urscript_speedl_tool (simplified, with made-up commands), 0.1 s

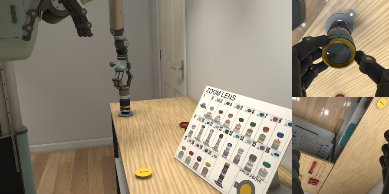R -215 15 752, 0 100 0, 77 0 64, 126, tips 0 -75 145, 23 74 147, 0 74 147, -23 74 147. L -136 342 1655, 0 100 0, 67 0 74, 48, tips 0 30 145, 23 -26 146, 0 -35 147, -23 -26 146. Base. Camera 1363, -1 24 97, 100 5 0

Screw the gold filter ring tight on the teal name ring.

right: speedl(in_tool([0.000, 0.000, 0.000, 0.00, 0.00, 0.00]), a=5)
right: rq_move(0)
right: set_thumb([0.000, 0.000, 0.000])
right: set_index([0.000, 0.000, 0.000])
right: set_middle([0.000, 0.000, 0.000])
right: set_ring([0.000, 0.000, 0.000])
left: speedl(in_tool([0.000, -0.007, 0.001, -0.01, 0.03, 1.15]), a=5)
left: rq_move(189)
left: set_thumb([0.000, 0.000, 0.000])
left: set_index([0.000, 0.000, 0.000])
left: set_middle([0.000, 0.000, 0.000])
left: set_ring([0.000, 0.000, 0.000])
set_base([0.000, 0.000, 0.00])
